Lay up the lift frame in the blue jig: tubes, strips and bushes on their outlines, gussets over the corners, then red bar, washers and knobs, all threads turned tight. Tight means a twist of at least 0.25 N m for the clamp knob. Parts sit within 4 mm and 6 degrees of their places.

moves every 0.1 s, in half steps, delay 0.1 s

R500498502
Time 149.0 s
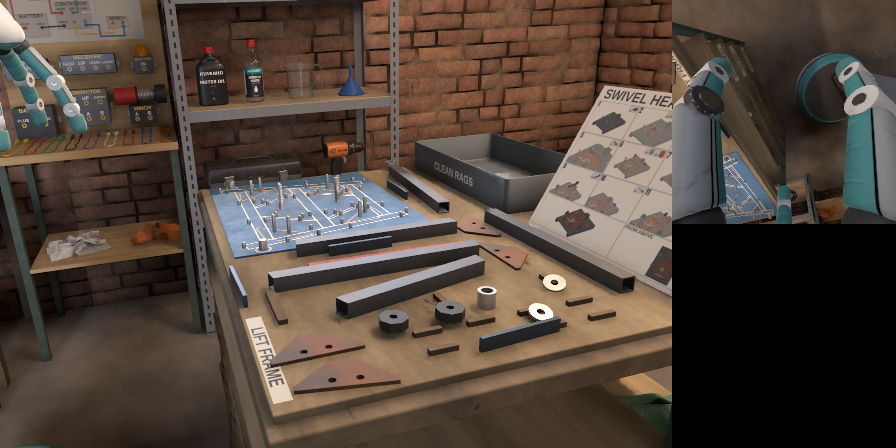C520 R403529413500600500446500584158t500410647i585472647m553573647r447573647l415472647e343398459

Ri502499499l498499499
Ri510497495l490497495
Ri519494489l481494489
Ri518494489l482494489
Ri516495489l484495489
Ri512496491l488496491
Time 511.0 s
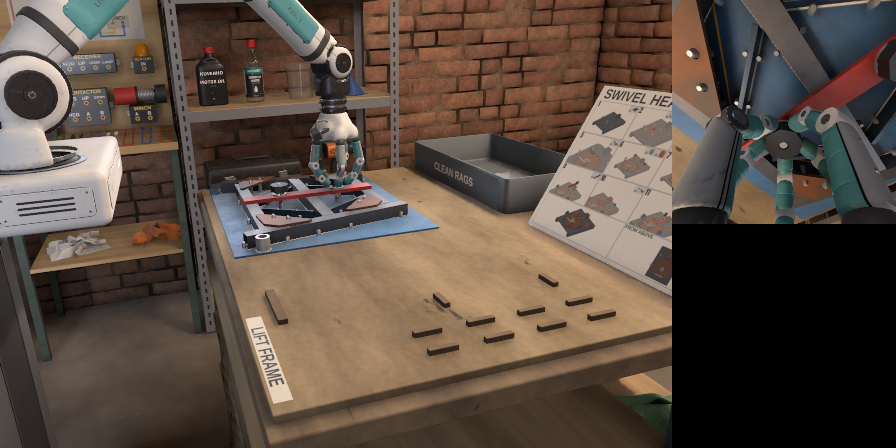C520 R499585555500600500493500600032t500476646i522492645m514519646r487520646l476493646e437463500

R499496496498602500500
R499496496500600500500t500527483i465514473m478469472r520467472l539510471
R499496496500600500500
R499496496500602500500
R499496496500602500500
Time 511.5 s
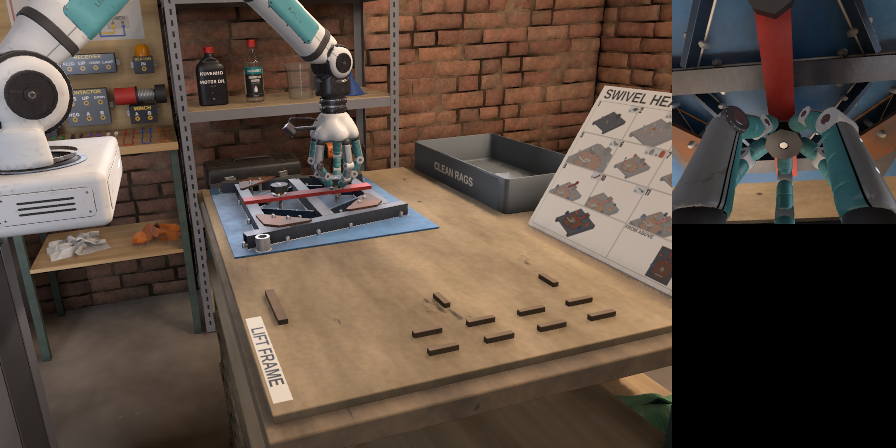C520 R499586555500600500572501570032t500476646i522492646m514519646r487520646l476492646e437464500

R499496496498602500500
R499496496498600500500
R499496496500600500500i465515473r519467472
R497496495500602500500
R497496495500602500500
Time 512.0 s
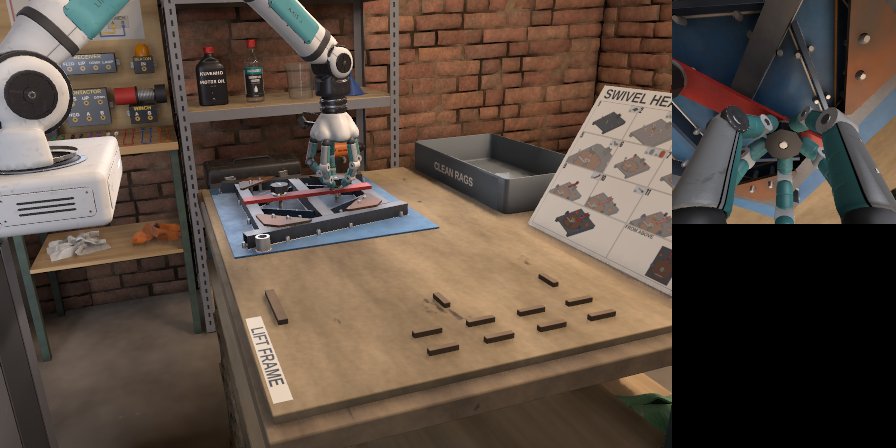C520 R499586555500600500598500480032t500476646i522492646m514519646r487520646l477492646e437464500

R497496495500602500500
R497496495500602500500r519467472l538512472
R497496495498600500500
R497496495498600500500
R497496495500602500500
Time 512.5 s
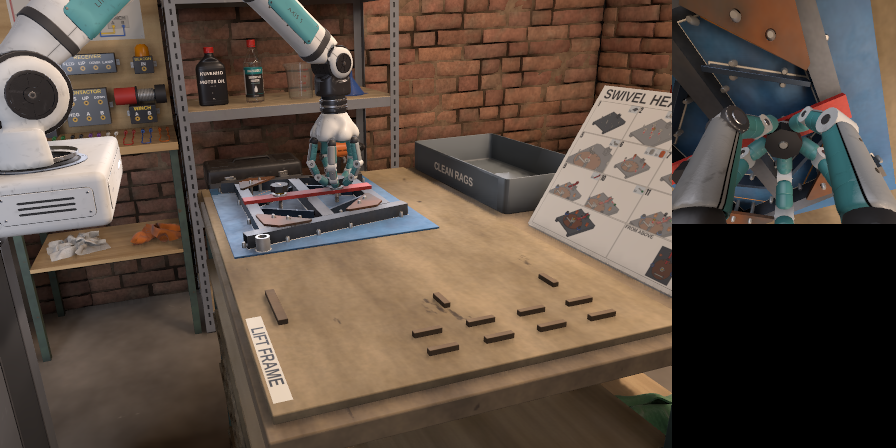C520 R499586555500600499530499405032t500476646i522492646m514519646r486520646l476492646e437464500

R497496495500602500500
R497496495500600500500
R496496497500600500500
R496496497500590500500
R496496497500550500500
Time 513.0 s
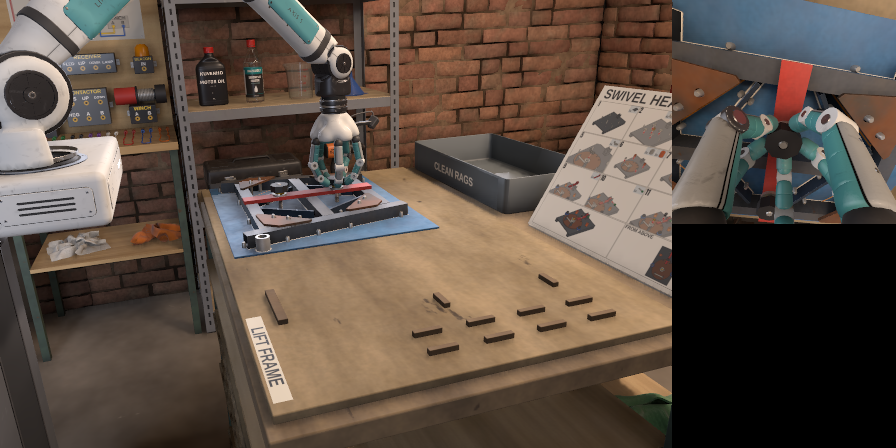C520 R499586555500600500441500419032t500476646i522492646m513519646r486520646l476492646e437464500

R496496497500514500500
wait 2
Rt500519490i475511485m485478484r514476484l527509484
Rt500505498i494503497m496494497r503494497l507502497
Rt500499500i500500501m500500501r500500501l500500501
Ri500500499m500501500r500501500l500500499
Rt500500499i500500499r500500499l500500499
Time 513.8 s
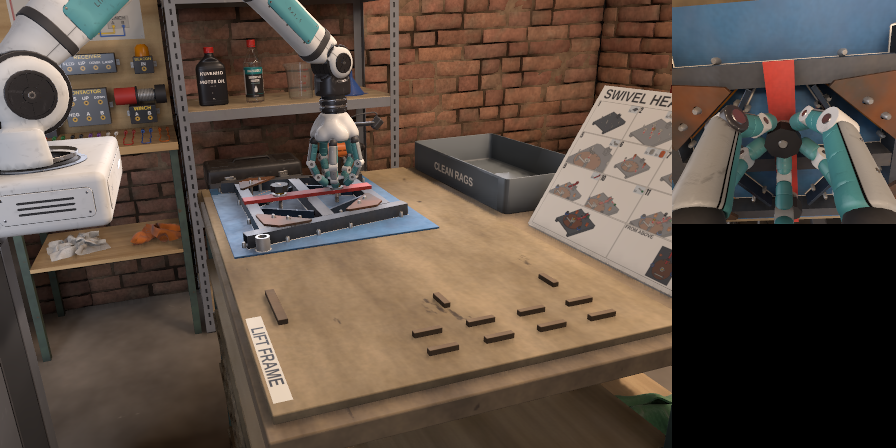C520 R499585555500600500436500423035t500474646i524491647m514520647r485521647l474491647e437463500

R498498498500492500500t500500499i500500499m500500499r500500499l500500499
R498498498500454500500t500497499i502500499m502503499r498502499l497499499
R498498498500416500500i503499499r497503499
R498496498500400500500t500497500m502503500r498503500l497500500
R498496498500398500500t500499500m501501500l499500500
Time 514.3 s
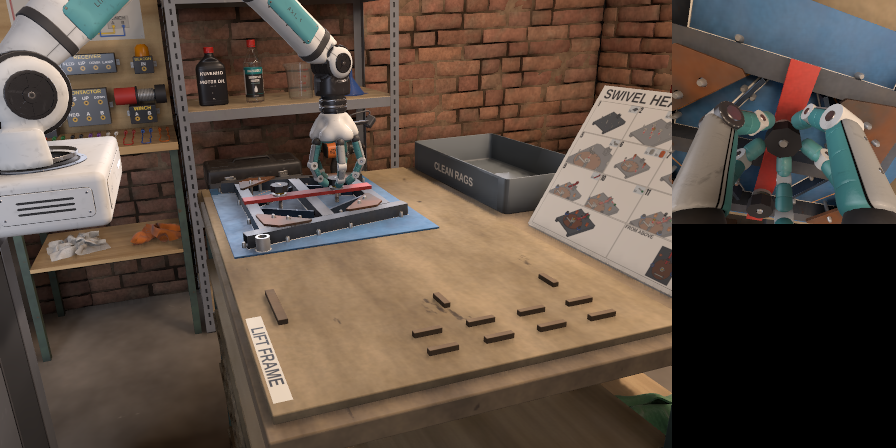C520 R499586555500600499474499403041t500470645i527490645m516523646r483523645l472490646e437464500

R498498498500400500500i501500500m501501500
R500498498500400500500i501500501m502501500l499500500
R500498498502398500500t500499501r499501501
R498498498502398502500i502500501m501501501l499500501
R498498498500400502500
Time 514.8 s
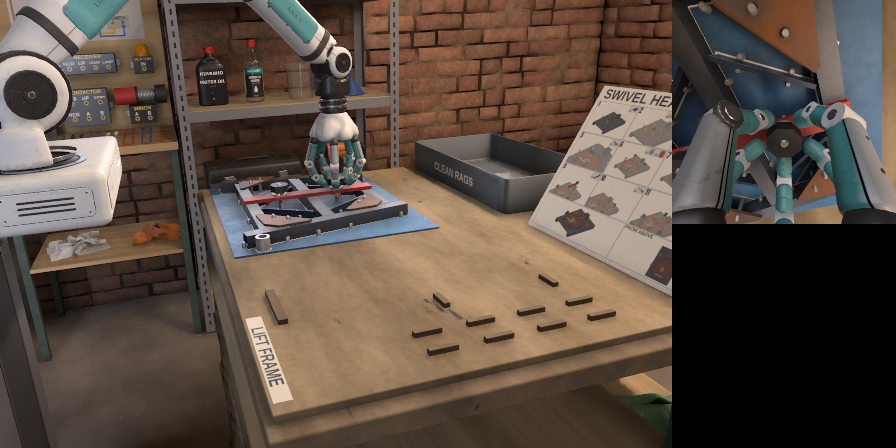C520 R499585555500600500565500424045t500469646i529490646m518525646r482525646l471490646e437464500

R498496498500400500500
R498498498500400500500
R498498498500400500500
R498498498502400500500
R498498498502400500500
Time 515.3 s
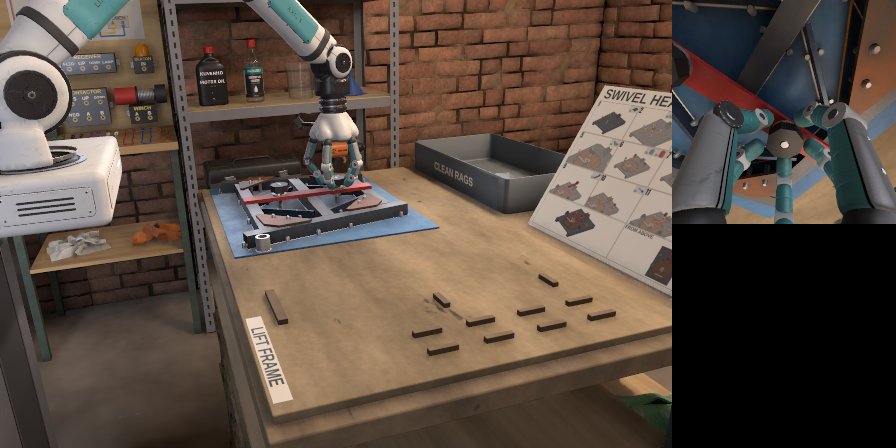C520 R499585555500600500598500520046t500469647i530490646m518525647r482525647l470490647e437464500

R501496496500398500500
R500496498500398500500
R498498498500400500500
R498498498500400500500
R498498498500400500500
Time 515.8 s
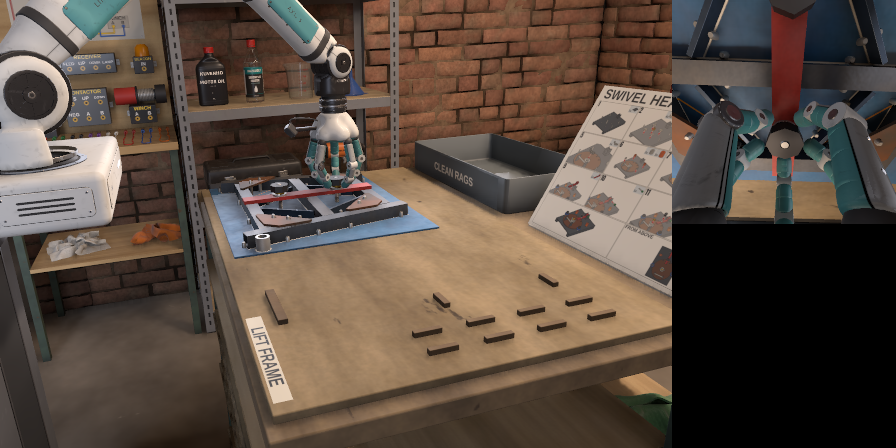C520 R499585555500600500539500592046t500469647i530490646m518525647r482525647l470490647e437464500

R498498498500400500500
R498498498500400500500
R498498498500398500500
R498498498500398500500
R498498498500404502500
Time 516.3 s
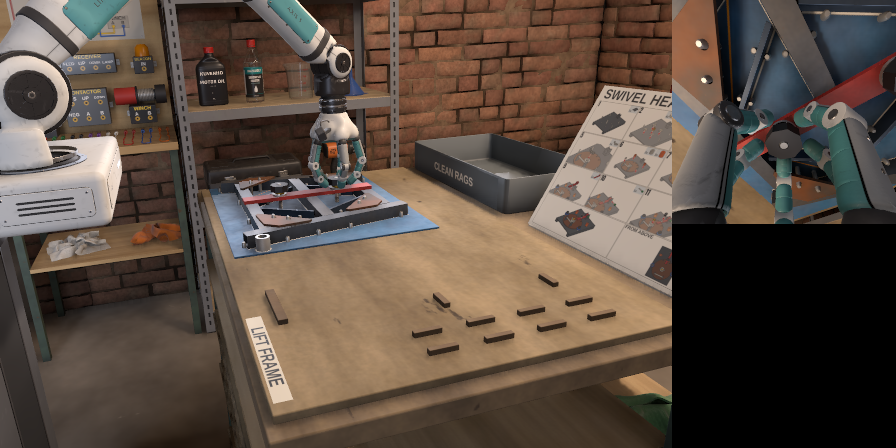C520 R499585555500600499455501589046t500469647i530490646m518525647r482525647l470490647e437464500

R498496498500438500500
hold
R498498498
hold
Rt500501500i500501500m499498500r501499500l502501500
R498498498500500500500t500505500i496502500m497496500r503496500l505502500
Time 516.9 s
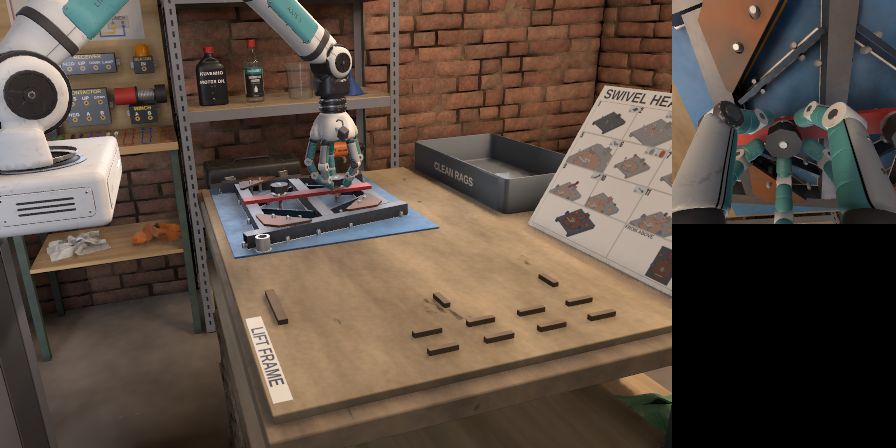C520 R499585555500600499426501567046t500469647i530490646m518525647r482525647l470490647e437464500

R498498498500498500500i493502500m497495500l505502500
Rt500505500i491503500m497495500r503495500l506502500
R498496498500506500500t500505500i496501500m496495500r503495500l506502500
R498498498500542500500t500503500i501500500m499499499r500499499l501500499
R498498498500582500500t500510495i486505493m490487492r509487492l516505492
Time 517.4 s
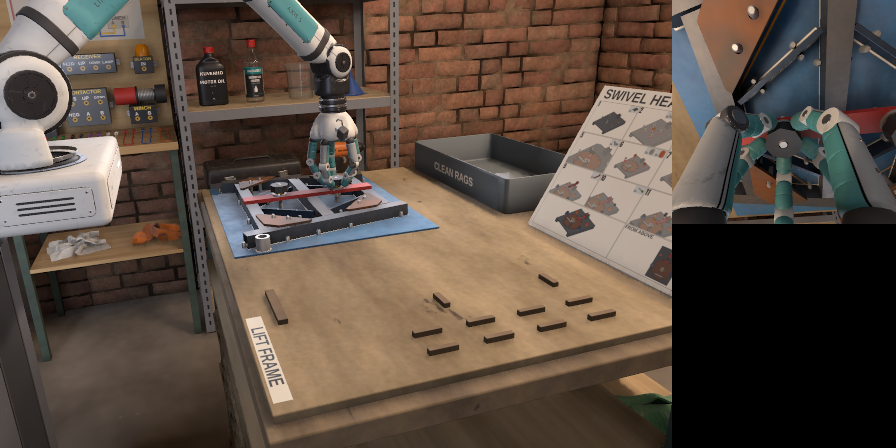C520 R499585555500600499435501576036t500474647i525492647m515520648r485522648l475492648e437464500

R499498496500600500500t500520488i471510482m482476481r517475482l530509481
R499498496500604500500t500527482i463512473m477469472r522468473l538512472
R498496498500606498500t500527483i463512472m476468471r523467472l538512471
R498496498500606498500t500527483i463511472m476468471r522467471l538512471
R498496498500606500500
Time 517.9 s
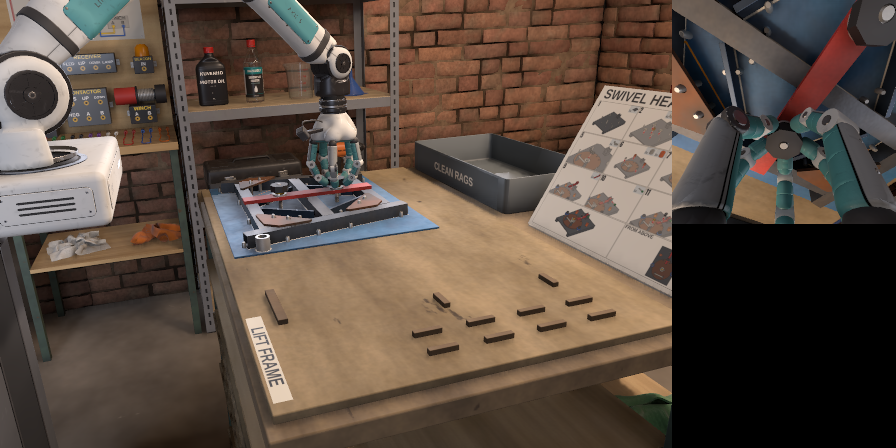C520 R499586555500600499527501596032t500477646i523494646m514519646r487521646l477493646e437464500

R499496496500606500500i463511472
R499496496500604500500
R499496496500604500500
R499496496500606498500
R499496496500606498500
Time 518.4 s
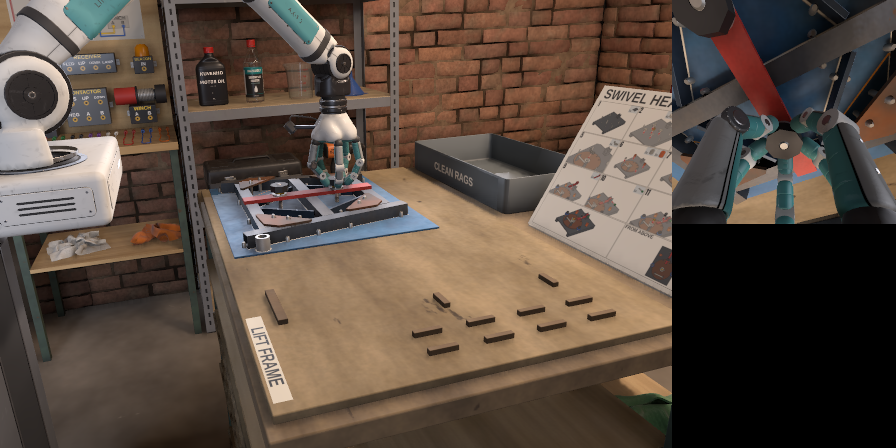C520 R499586555499600500593501538032t500477646i523493646m515519646r487521646l477493646e437464500

R499494496500604500500
R499494496500604500500
R499494496498606500500i463511471r519466471
R499494496498606500500i463513472m473470471r518465472l538509472
R498494498500606500500m471472471r515464472l537506472
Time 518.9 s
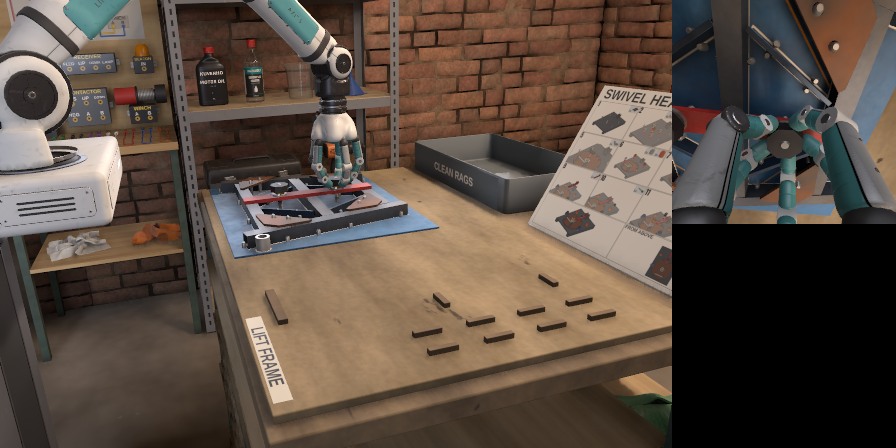C520 R499586555499600499582500443032t500476646i523490646m518517646r491522645l477496646e437464500

R500494498500608498500t500527482i464517471m469473470l537504472
R499494496498600500500i468522473m467477472r509460473l540496472
R497492495498562500500i473527474m465483474r505459473l542488472
R497492495500524498500i474530475m462485475r503458473l542483473
Rt501528482i477533475m461488475r502457472l543480472
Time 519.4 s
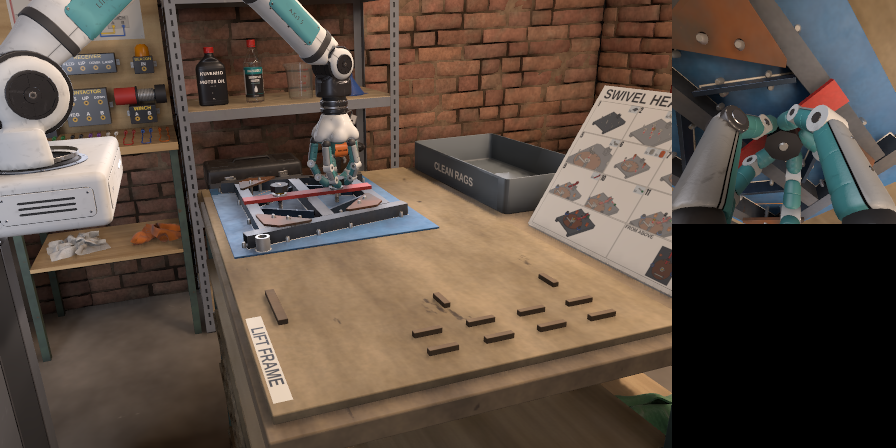C520 R500586555499600500520500402031t500476645i514482643m521507644r497524644l476506644e437464500

Rt501528482i478535475m461489475r501456472l544476471
R495492495500508500500t501528482i479536475m460490475r500455471l544473470
R495492495500536500500t501528482i479538475m459491475r499454471l544472470
R495492495500564500500t501528481i480539474m457492474r498453470
R495490495500576500500t501528481m456493474r497453470
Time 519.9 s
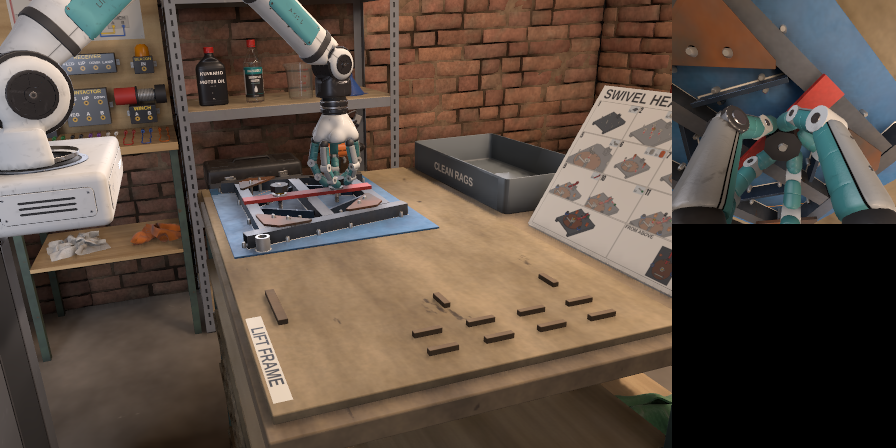C520 R500586555500600500496500400030t500477645i513482643m521506643r498525644l475509643e437464500

R493490495500580500500t502527482i482539476m457494475l545468470
R493490495498582500500t500525484i476522477m470484476r508463475l540488475
R493488495498576500500r505463477l538484478
R493488495500550500500
R492486499i478523479m473494484r501468480
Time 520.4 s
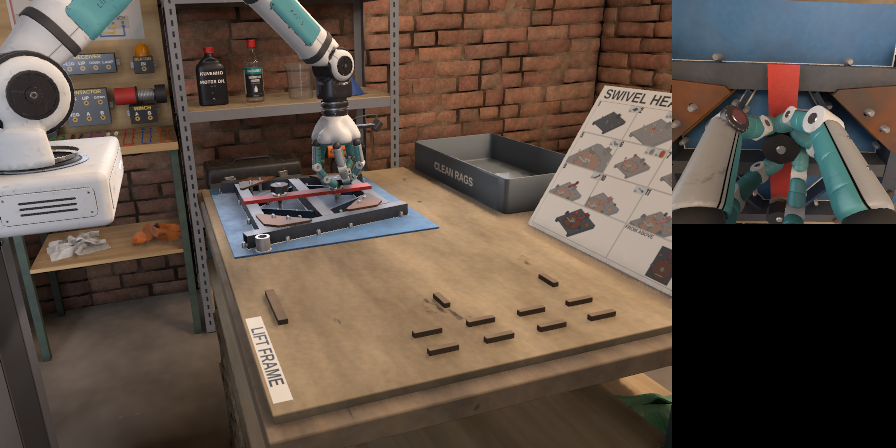C520 R500587555500600500440500420028t500477645i510480641m520494637r508521640l480517640e437464500

Rt500525485m473497486r498470483l533481482
R494486501498504502500i479524480m474498487
hold
Rt500524486i480523481r497471484l531480483
Rt500518490i482516485m481497490r500478487l526487487
Rt500506498i494506497m494499498r500493497l508498497
Rt500499500i500501500m500501500r499500500l499500500
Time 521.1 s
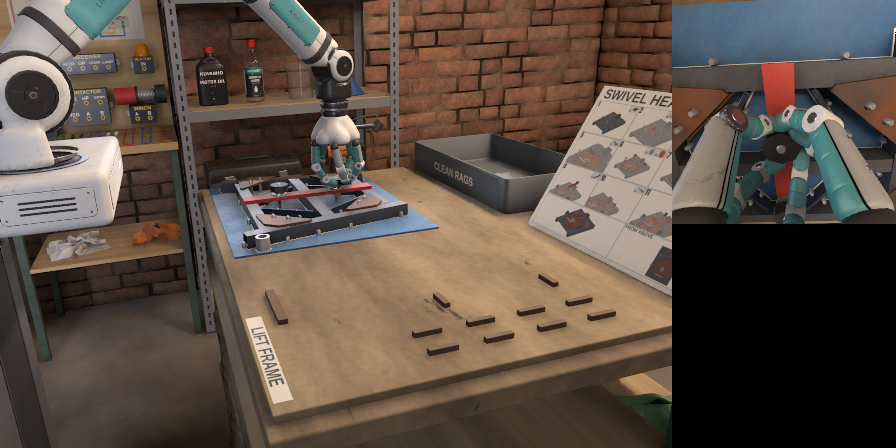C520 R500587555500600501437500422030t500476645i510479641m521493637r509521639l481517640e437464500

Ri501501500r499501500
Rt500500499m499501499l499500499
Ri501502499m499501499r498500500l499500499
R496492499500492500500t500498499i503502500m499503499r495502501l498498499
R496494499500460500500t500494500i510501501m500511502r488506503l491493501
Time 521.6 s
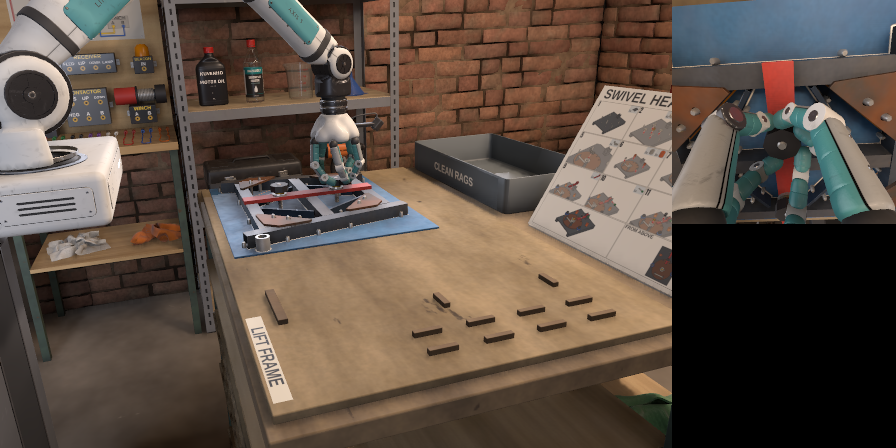C520 R499586555500600500437500423035t500473645i513478642m524496639r509523640l477516641e437464500

R496496499500428500500t500492501i514506503m500522505r479507505l490481504
R498496500500412500500i516511503m497529506r474505506l492483505
R498498498500410500500t500498501i509508503m497527505r486502504l497485504
R498498498500410500500t500501501i504506502m495515503r492497502l501490502
R498498498500410500500t500503501m497502502
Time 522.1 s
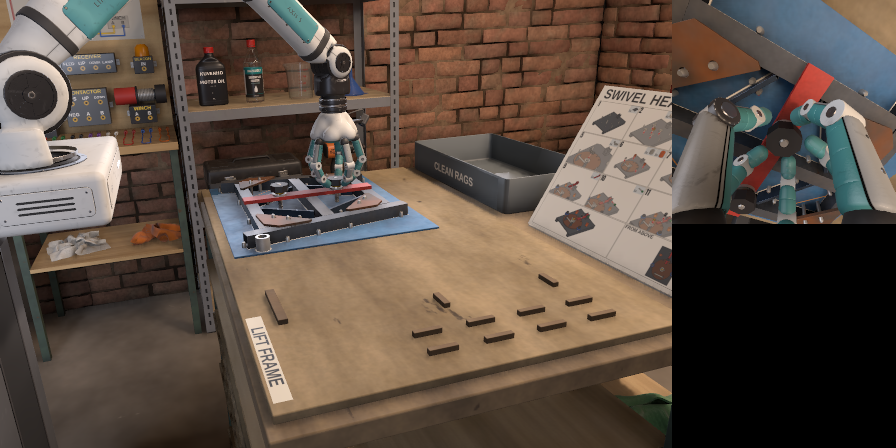C520 R499585555500600499503499400052t500465646i530488646m522527645r483529646l469496645e437464500

R498496498500410500500t500503500l501496501
R498496498500410500500i500501500m499496500
R498498498500410502500
R500498498500418502500
R500498498502450500500
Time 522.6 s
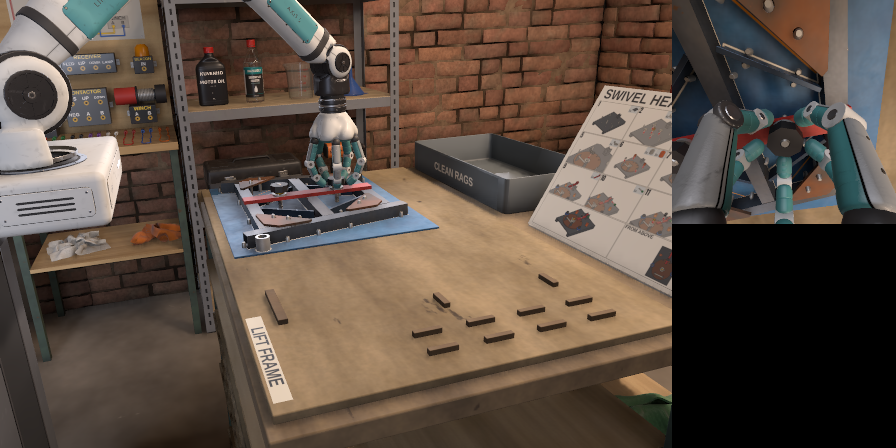C520 R499585555500600499577500437047t500469646i530490647m519526646r482526646l470491647e437464500

R499498496502482500500
hold
hold
Rt500501500i498501500m499499500r500499500l502500500
Rt500505500i495502500m497496500r502496500l505501500
Rt500508500m495494500r504493500
